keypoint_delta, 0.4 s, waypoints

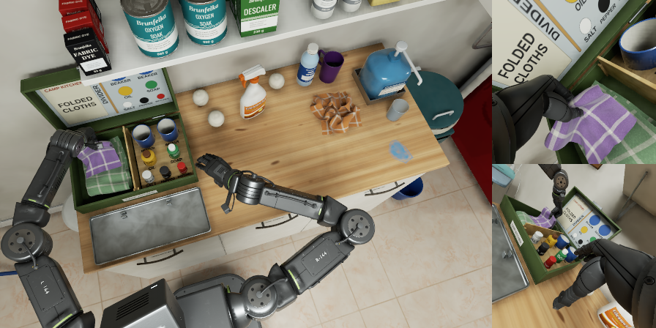R -106 1003 360, -28 93 23, -71 -36 60, 81, tips 13 -11 103, 18 89 104, 4 89 105, -11 90 102, -24 88 86. L -517 1077 491, -1 99 -11, 18 -11 -98, 0, tips 13 -31 105, 18 -43 106, 4 -43 106, -11 -38 103, -23 -40 92. Base. Camera 2077, 1 93 37, 100 -1 0

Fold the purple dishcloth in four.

R500500500t500499499i500500500m500500500r500500500l500500500 L509459476482504551478495550t503473487i498516493m500509495r500501500l500500500 B500500500
